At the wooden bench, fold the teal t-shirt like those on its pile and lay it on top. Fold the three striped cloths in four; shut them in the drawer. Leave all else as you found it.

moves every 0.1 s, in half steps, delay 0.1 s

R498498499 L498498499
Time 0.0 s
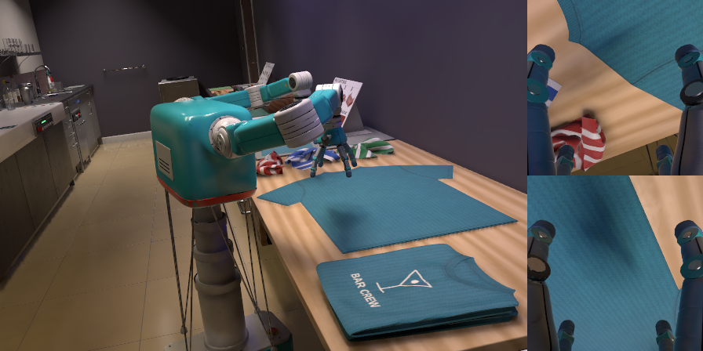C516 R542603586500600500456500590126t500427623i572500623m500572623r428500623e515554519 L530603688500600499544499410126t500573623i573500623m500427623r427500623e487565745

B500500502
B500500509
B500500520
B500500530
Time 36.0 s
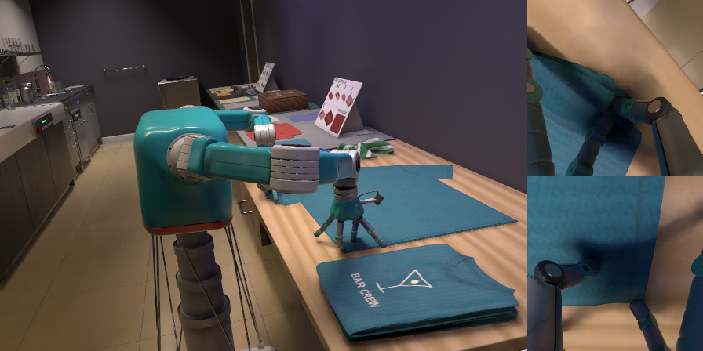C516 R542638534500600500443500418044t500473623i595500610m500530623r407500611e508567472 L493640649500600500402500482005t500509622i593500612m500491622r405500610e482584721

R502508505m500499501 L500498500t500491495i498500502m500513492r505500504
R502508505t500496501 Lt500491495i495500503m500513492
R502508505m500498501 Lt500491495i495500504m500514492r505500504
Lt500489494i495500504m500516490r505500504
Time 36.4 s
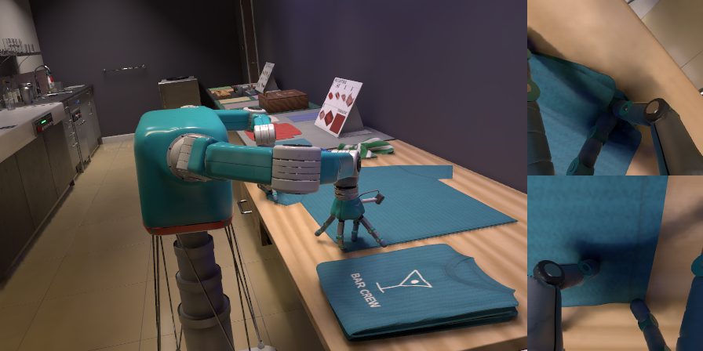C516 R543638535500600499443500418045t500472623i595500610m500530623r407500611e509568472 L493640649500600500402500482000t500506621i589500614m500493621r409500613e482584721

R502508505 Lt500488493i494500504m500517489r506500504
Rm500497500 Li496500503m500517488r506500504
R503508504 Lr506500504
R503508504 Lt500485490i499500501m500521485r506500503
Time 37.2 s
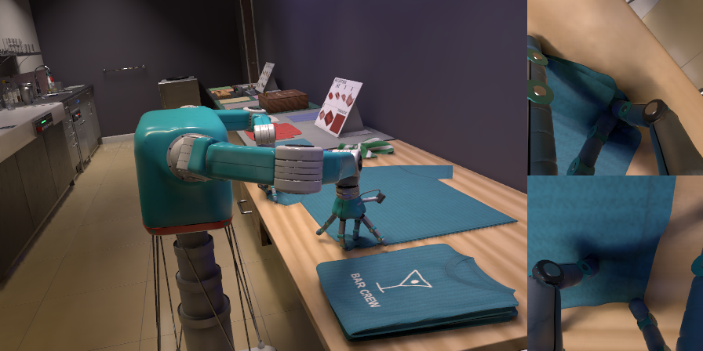C516 R544638536500600500443500418043t500472623i595500610m500529623r407500611e510568473 L493640649500600500402500482000t500506621i583500619m500494621r420500620e482584721

R501508503 Lr502500501
Lt500476480i503500498r502500500
Lr501500500
hold
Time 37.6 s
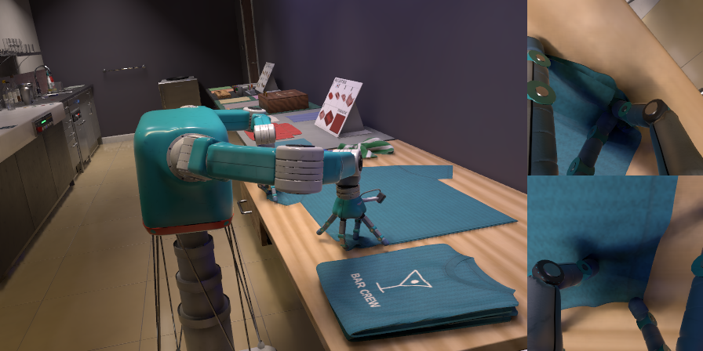C516 R544638537500600500443500418043t500472623i595500610m500528623r407500611e511568474 L493640649500600500402500482000t500506621i581500620m500494621r424500622e482584721

hold
Rm500500501
Rt500496502
hold
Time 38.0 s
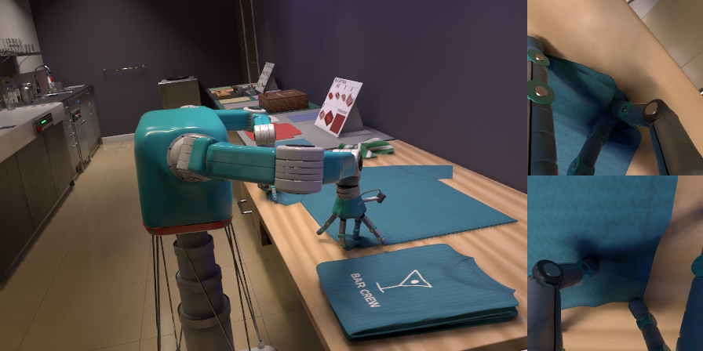C516 R544638537500600500443500418043t500471623i595500610m500528623r407500611e511568474 L493640649500600500402500482000t500506621i582500619m500494621r425500622e482584721

hold
hold
hold
Rt500496501m500501500
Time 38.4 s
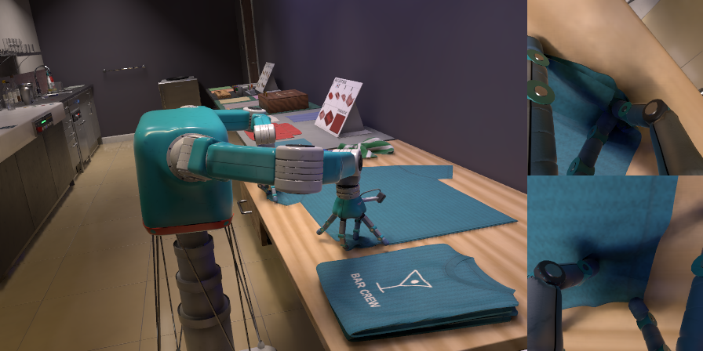C516 R544638537501600500443500418043t500472624i595500610m500528623r407500611e510568474 L493640649500600500402500482000t500506621i582500619m500494621r425500622e482584721

hold
hold
hold
Rt500495501
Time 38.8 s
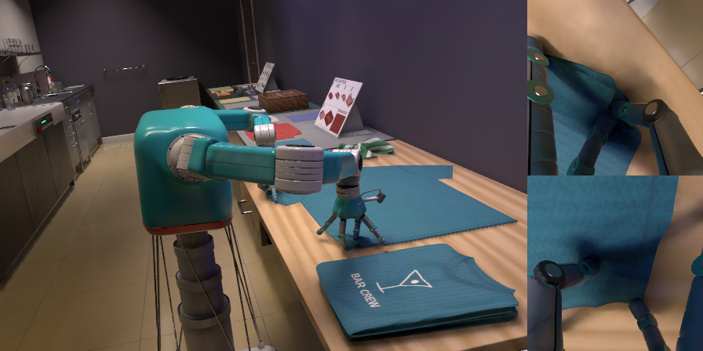C516 R544638537501600500443501418043t500472623i595500610m500529623r407500611e510568474 L493640649500600500402500482000t500506621i582500619m500494621r425500622e482584721

hold
hold
hold
hold
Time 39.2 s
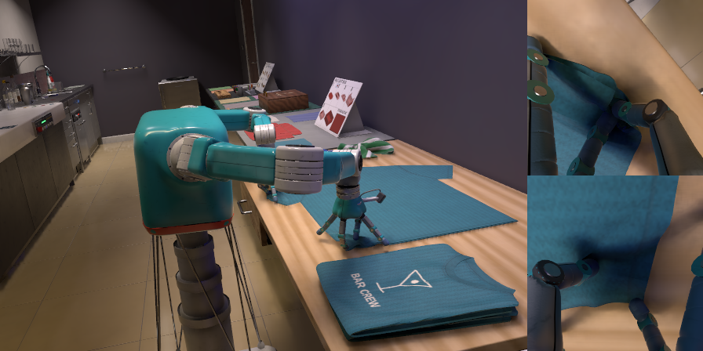C516 R544638537501600500443501418044t500471623i595500610m500529623r407500611e510568474 L493640649500600500402500482000t500506621i582500619m500494621r425500622e482584721

hold
hold
hold
Rm500501501
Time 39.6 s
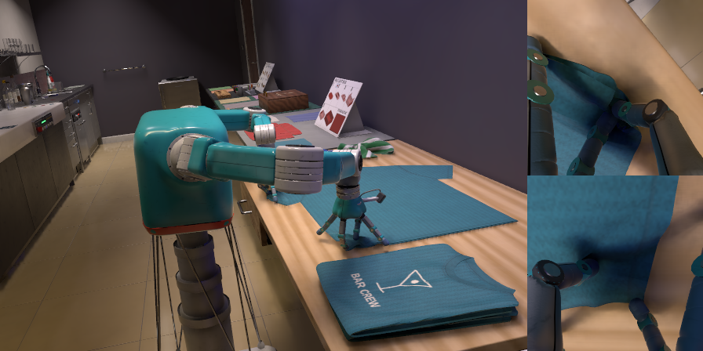C516 R544638537501600500443501418044t500471623i595500610m500529623r407500611e510568474 L493640649500600500402500482000t500506621i583500619m500494621r425500622e482584721

hold
hold
Rm500501502
hold
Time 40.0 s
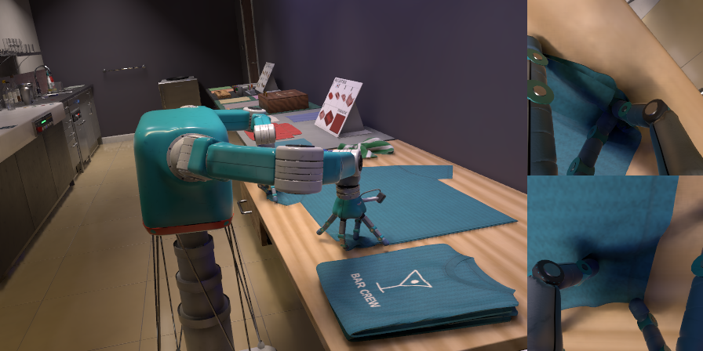C516 R544638537501600500443500418044t500471623i595500610m500529623r407500611e510568474 L493640649500600500402500482000t500506621i583500619m500494621r425500622e482584721

hold
hold
hold
hold
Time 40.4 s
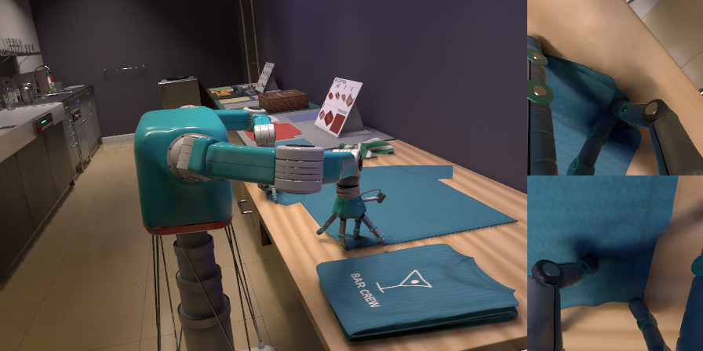C516 R544638537501600500443500418044t500470623i595500610m500528623r407500611e511568474 L493640649500600500402500482000t500506621i583500619m500494621r425500622e482584721

hold
hold
Rt500497501
hold
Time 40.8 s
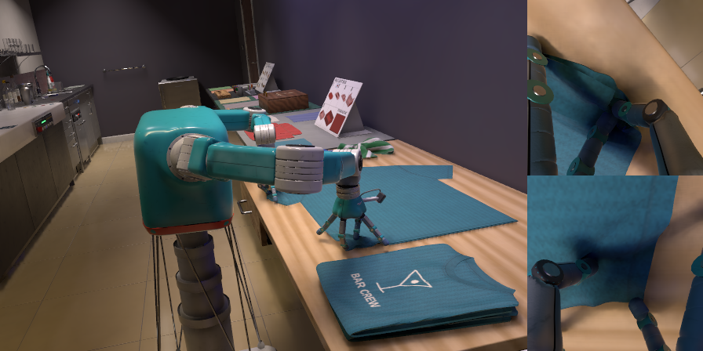C516 R544638537501600500443500418044t500470623i595500610m500528623r407500611e511568474 L493640649500600500402500482000t500506621i583500619m500494621r425500622e482584721

hold
Rt500498501
hold
Rm500502501
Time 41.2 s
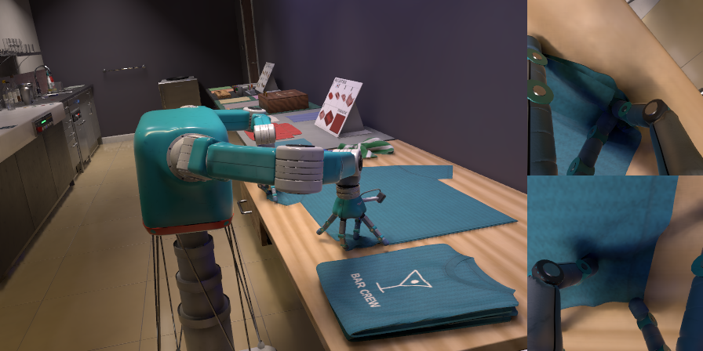C516 R544638537501600500443500418044t500471623i595500610m500528623r407500611e511568474 L493640649500600500402500482000t500506621i583500619m500494621r425500622e482584721

hold
hold
hold
hold
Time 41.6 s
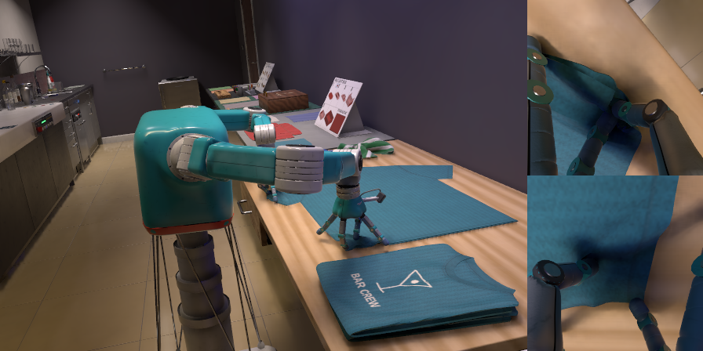C516 R544638537501600500443500418044t500471623i595500610m500529623r407500611e511568474 L493640649500600500402500482000t500506621i583500619m500494621r425500622e482584721

Rt500498500
hold
hold
Rm500501501
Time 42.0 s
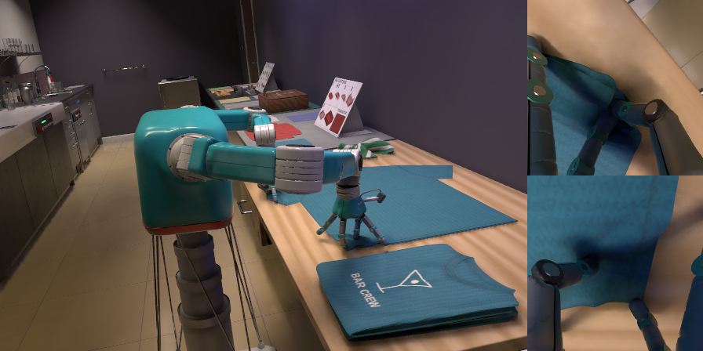C516 R544638537501600500443500418044t500471623i595500610m500529623r407500611e511568474 L493640649500600500402500482000t500506621i583500619m500494621r425500622e482584721

hold
hold
hold
hold
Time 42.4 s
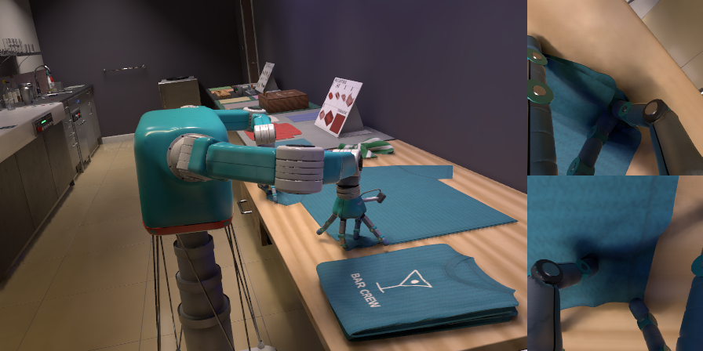C516 R544638537500600500443500418044t500471623i595500610m500529623r407500611e511568474 L493640649500600500402500482000t500506621i583500619m500494621r425500622e482584721

Rt500499501
hold
hold
hold
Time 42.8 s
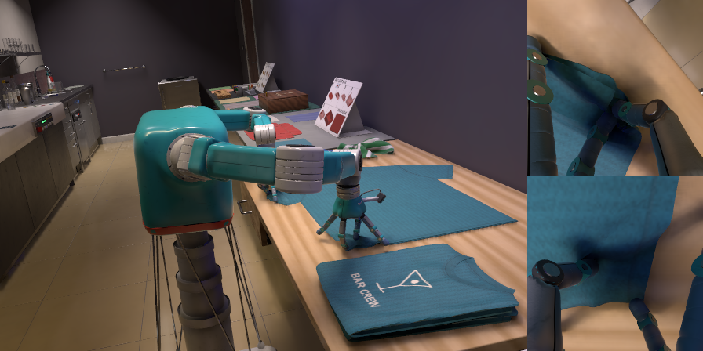C516 R544638537501600500443500418044t500471623i595500610m500529623r407500611e511568474 L493640649500600500402500482000t500506621i583500619m500494621r425500622e482584721

hold
hold
hold
hold
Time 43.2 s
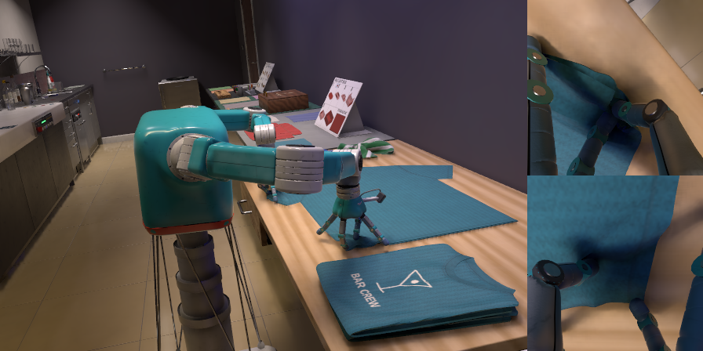C516 R544638537501600500443500418044t500471623i595500610m500529623r407500611e511568474 L493640649500600500402500482000t500506621i583500619m500494621r425500622e482584721

hold
hold
hold
hold
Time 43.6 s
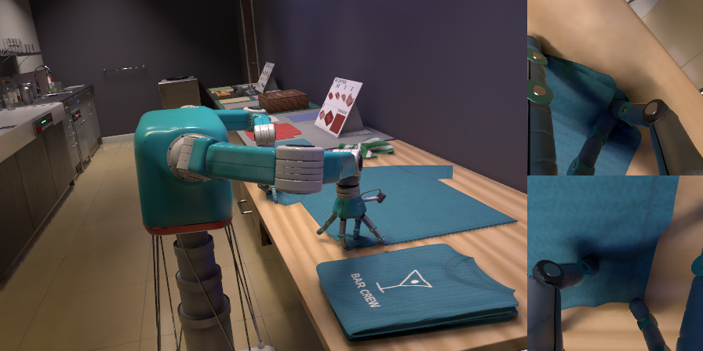C516 R544638537501600500443500418044t500471623i595500610m500529623r407500611e511568474 L493640649500600500402500482000t500506621i583500619m500494621r425500622e482584721

hold
hold
hold
hold
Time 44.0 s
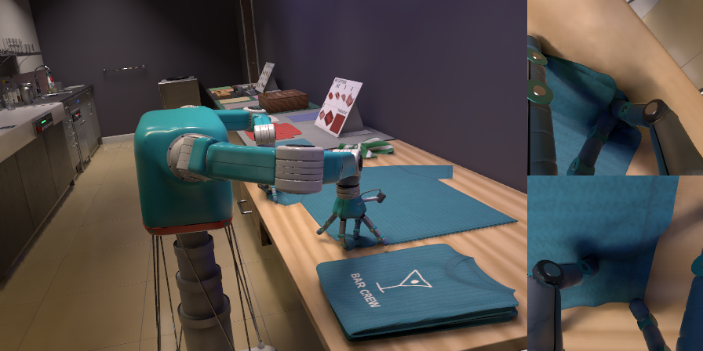C516 R544638537501600500443500418044t500471623i595500610m500529623r407500611e511568474 L493640649500600500402500482000t500506621i583500619m500494621r425500622e482584721

hold
hold
hold
hold
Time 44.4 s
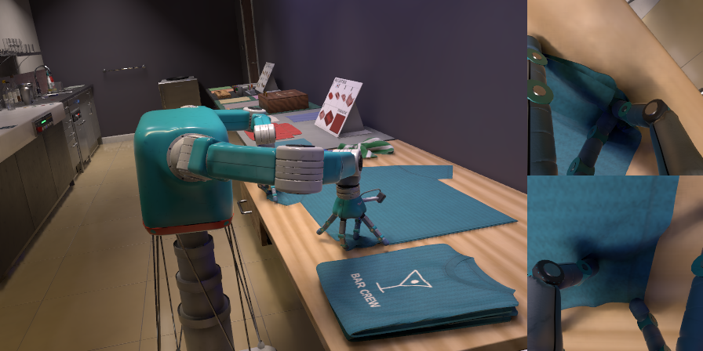C516 R544638537501600500443500418044t500471623i595500610m500529623r407500611e511568474 L493640649500600500402500482000t500506621i583500619m500494621r425500622e482584721

hold
hold
hold
hold
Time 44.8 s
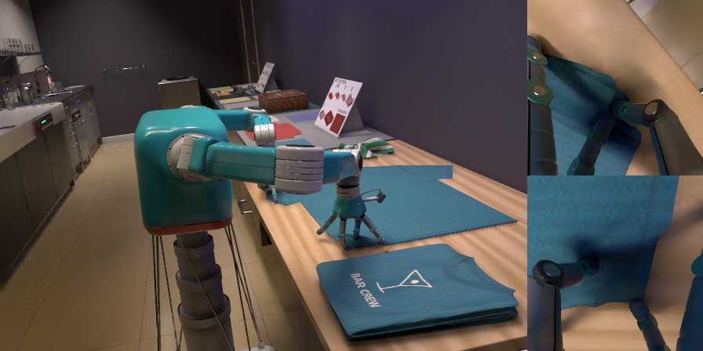C516 R544638537501600500443500418044t500471623i595500610m500529623r407500611e511568474 L493640649500600500402500482000t500506621i583500619m500494621r425500622e482584721

hold
hold
Rm500500501
hold
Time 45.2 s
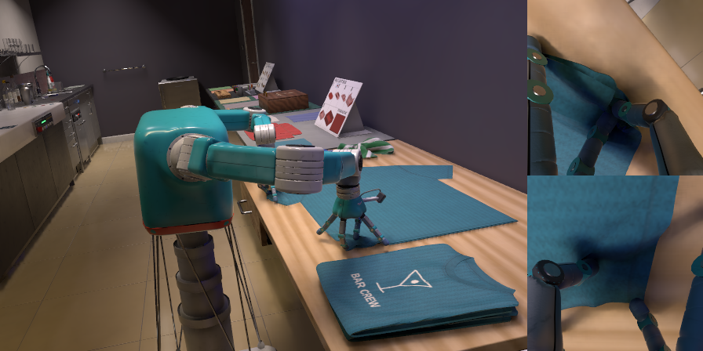C516 R544638537501600500443500418044t500471623i595500610m500529623r407500611e511568474 L493640649500600500402500482000t500506621i583500619m500494621r425500622e482584721

hold
hold
hold
hold
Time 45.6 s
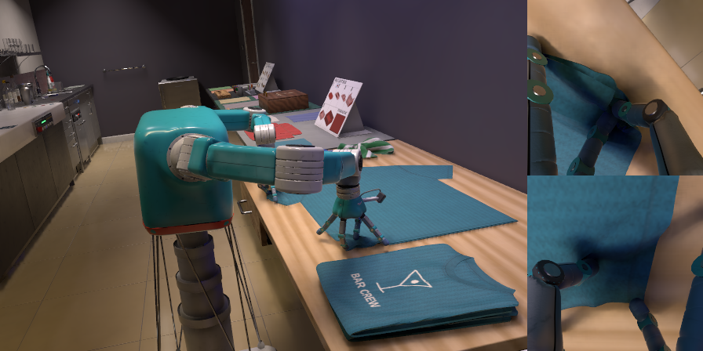C516 R544638537501600500443500418044t500471623i595500610m500529623r407500611e511568474 L493640649500600500402500482000t500506621i583500619m500494621r425500622e482584721

hold
hold
hold
hold
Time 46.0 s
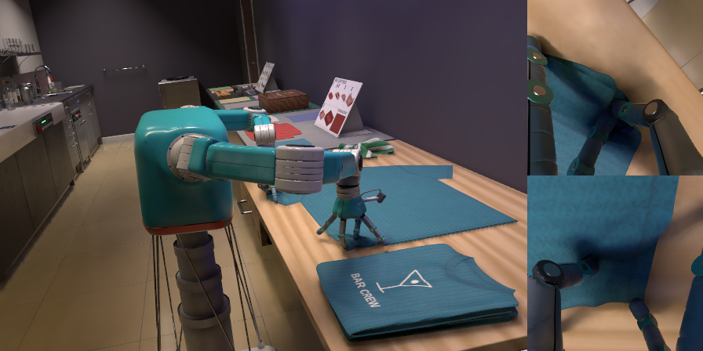C516 R544638537501600500443500418044t500471623i595500610m500529623r407500611e511568474 L493640649500600500402500482000t500506621i583500619m500494621r425500622e482584721

hold
hold
hold
hold
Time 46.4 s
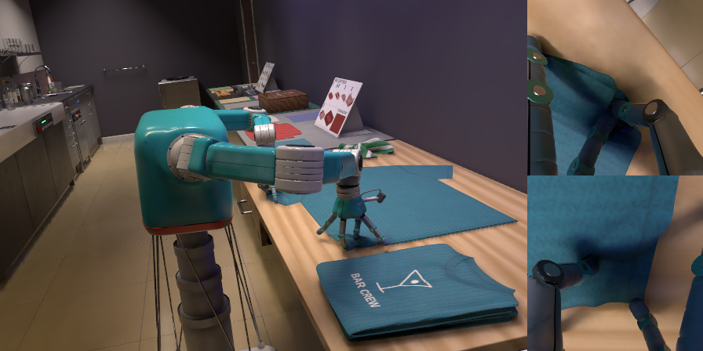C516 R544638537501600500443500418044t500471623i595500610m500529623r407500611e511568474 L493640649500600500402500482000t500506621i583500619m500494621r425500622e482584721

hold
hold
hold
hold
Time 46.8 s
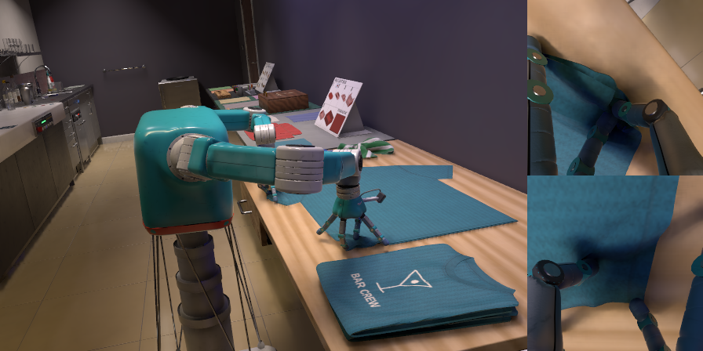C516 R544638537501600500443500418044t500471623i595500610m500529623r407500611e511568474 L493640649500600500402500482000t500506621i583500619m500494621r425500622e482584721

R497504501
hold
R498502499
hold
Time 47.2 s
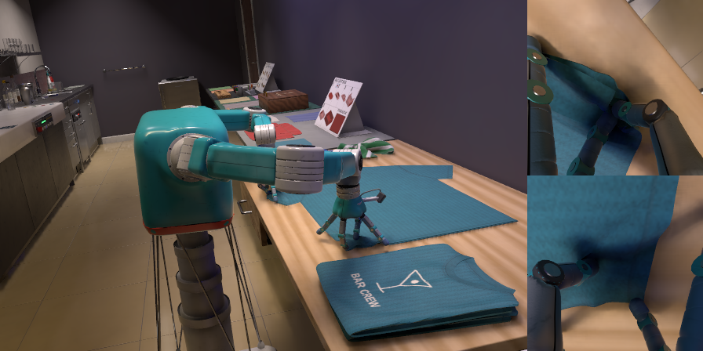C516 R544638537501600500443500418044t500471623i595500610m500529623r407500611e511568474 L493640649500600500402500482000t500506621i583500619m500494621r425500622e482584721

hold
hold
hold
hold
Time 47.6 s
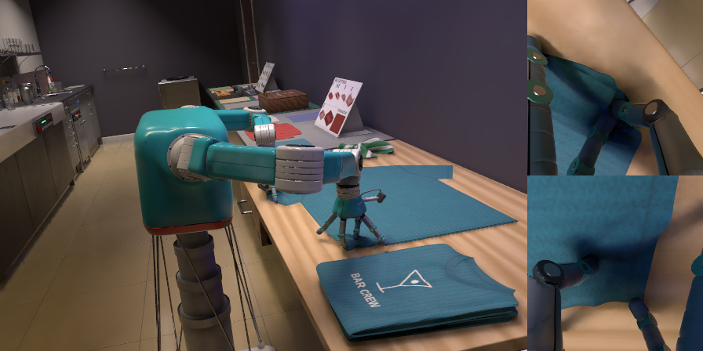C516 R544638537500600500443500418044t500471623i595500610m500528623r407500611e510568474 L493640649500600500402500482000t500506621i583500619m500494621r425500622e482584721

R497502501
R497500501t500500501
hold
hold
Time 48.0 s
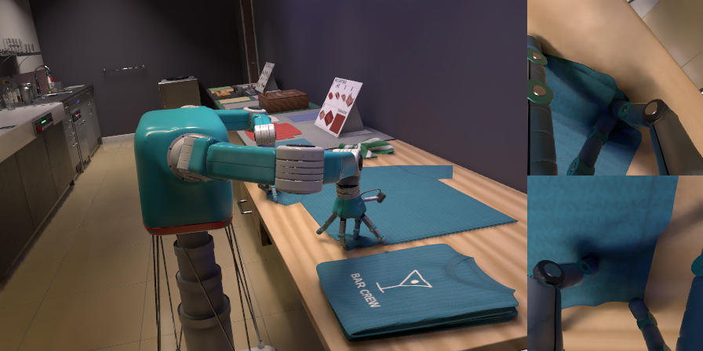C516 R544638537500600500443500418044t500471624i595500610m500528623r407500611e510568474 L493640649500600500402500482000t500506621i583500619m500494621r425500622e482584721

Rt500500499
hold
hold
R497498501m500501500
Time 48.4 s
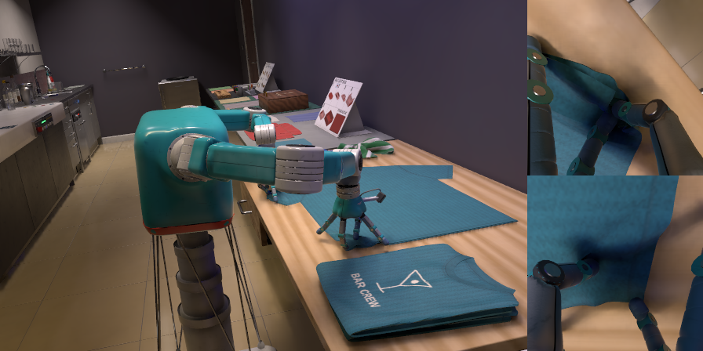C516 R544638537500600500443500418044t500471623i595500610m500529624r407500611e510568474 L493640649500600500402500482000t500506621i583500619m500494621r425500622e482584721

hold
hold
hold
hold
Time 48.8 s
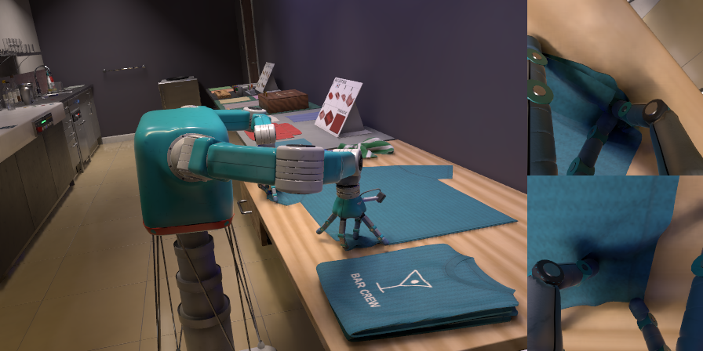C516 R544638537500600500443500418044t500471623i595500610m500529623r407500611e511568474 L493640649500600500402500482000t500506621i583500619m500494621r425500622e482584721

hold
hold
hold
hold
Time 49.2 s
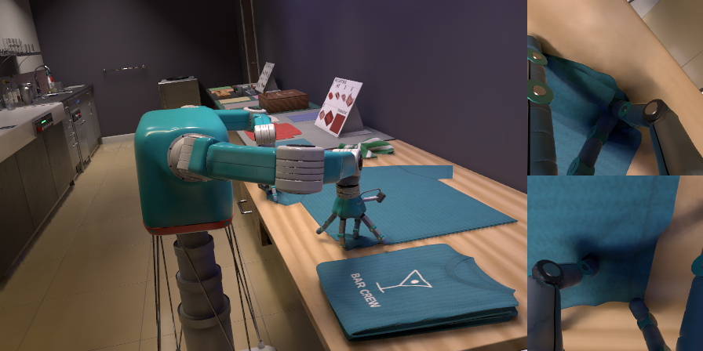C516 R544638537500600500443500418044t500471623i595500610m500529623r407500611e511568474 L493640649500600500402500482000t500506621i583500619m500494621r425500622e482584721

Rt500497500m500504499
hold
Rm500505499
Rm500503500
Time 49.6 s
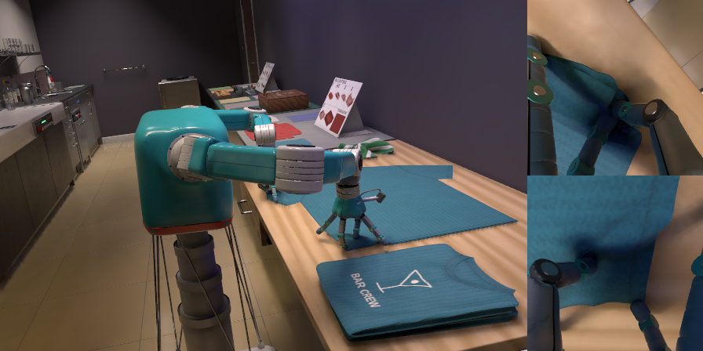C516 R544638537500600500443500418047t500470623i595500610m500531623r407500611e511568474 L493640649500600500402500482000t500506621i583500619m500494621r425500622e482584721

Rm500500501
Rm500500501
Rt500504499i500500499m500494499r498500498
Rt500509498i498500502m500488497r501500501
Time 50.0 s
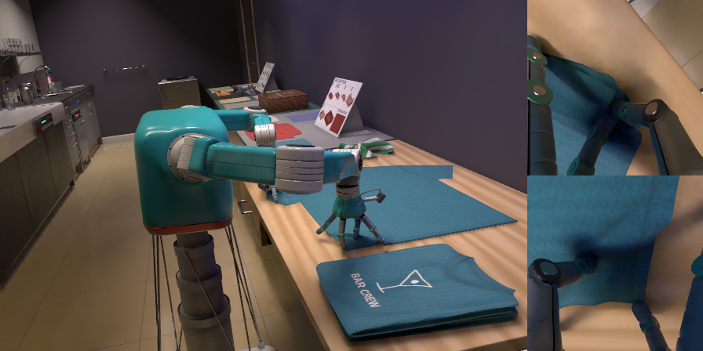C516 R544638537500600500443500418050t500469623i595500610m500533623r407500611e510568474 L493640649500600500402500482000t500506621i583500619m500494621r425500622e482584721

Rt500508498i495500504m500489497r504500503
R500498500t500508498i495500504m500489497r504500503
R502498501t500506499i495500504r505500504
R501500503t500506499i495500504m500494499r506500504
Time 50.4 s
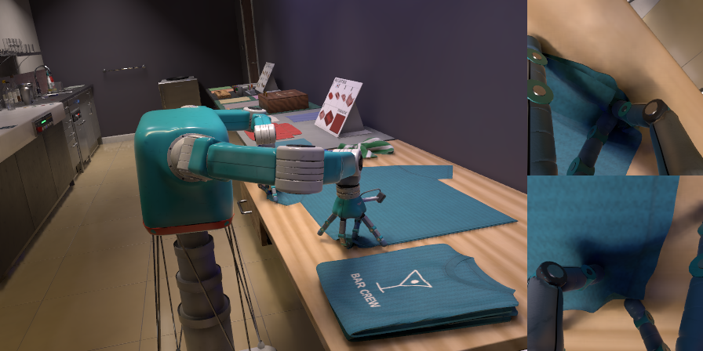C516 R544638537500600500443500418030t500478621i590500614m500522620r410500614e511568474 L493640649500600500402500482000t500506621i583500619m500494621r425500622e482584721

Rt500502500m500498500
R499498502t500500501m500501501r503500502
Ri500500499m500502502r501500501
Rt500499501i502500498m500503502r498500499
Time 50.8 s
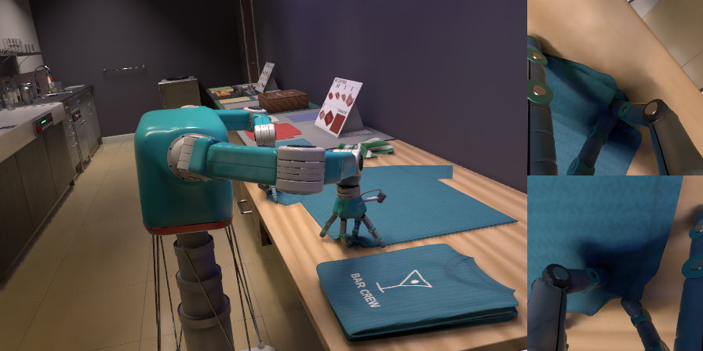C516 R544639537500600500443500418022t500482621i586500617m500518620r416500618e511568474 L493640649500600500402500482000t500506621i583500619m500494621r425500622e482584721

R500498500t500497502i511500491m500504503r488500491
Rt500500501i510500492m500499501r489500491
R499498502t500505498i503500497m500491497r494500495
R499498502t500508497i495500504m500488495r501500501
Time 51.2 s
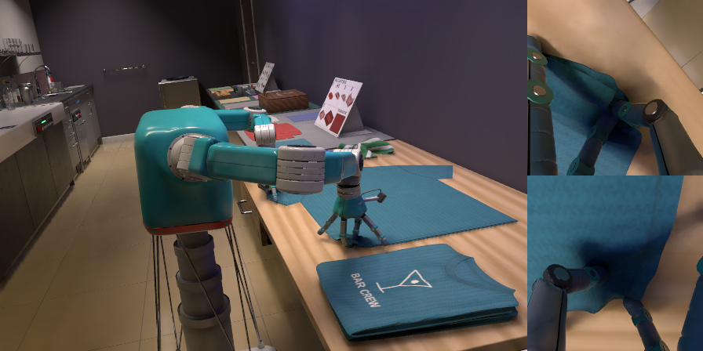C516 R544638538500600500443500418025t500481622i593500611m500519622r408500612e511569474 L493640649500600500402500482000t500506621i583500619m500494621r425500622e482584721

Rt500505498i495500504m500493497r504500503
Rt500502500i495500504r505500503
Rt500502500i494500504m500498500r504500503
R500498500t500503500i494500504m500497500r505500503
